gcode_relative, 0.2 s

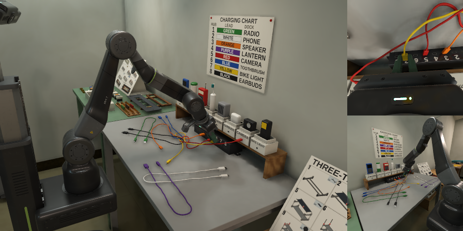R 632 -124 64, 52 0 -85, 0 100 0, 15. Base. Camera -68 -1038 610, 44 82 -36, 88 -47 1

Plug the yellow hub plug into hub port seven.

G91 G1 X5.3 Y0.6 Z-18.7 A0.0 B-0.1 C0.3 S0.2
